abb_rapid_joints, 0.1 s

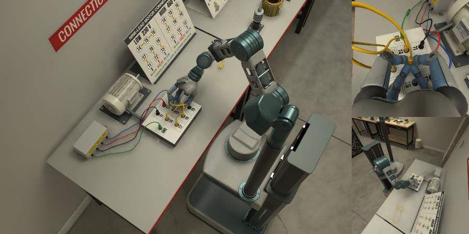R joints 95 -79 33 117 -51 21 67, 432 -21 88, 19 70 -68, 56 -65 -52, 10, tips 0 -18 155, 19 0 156, 0 11 153, -9 0 152. Torso joints 580. Base. Camera -76 613 1539, 29 -36 -89, -83 -55 -5
MoveAbsJ [95.2,-78.7,33.1,116.6,-51.5,21.2,67.4], vmax, fine, tool0;
g_MoveTo 10.3;
Set_thumb [0.0,-18.5,155.2];
Set_index [19.1,0.0,155.6];
Set_middle [0.0,10.8,152.5];
Set_ring [-8.6,0.0,151.9];
Set_torso [580.2];
Set_base [0.0,0.0,0.0];

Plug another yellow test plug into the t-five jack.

MoveAbsJ [95.2,-78.8,33.1,116.6,-51.5,21.0,67.4], vmax, fine, tool0;
g_MoveTo 0.0;
Set_thumb [0.0,-8.5,150.4];
Set_index [1.5,0.0,146.1];
Set_middle [0.0,1.7,147.4];
Set_ring [0.3,0.0,146.9];
Set_base [0.1,0.0,0.0];
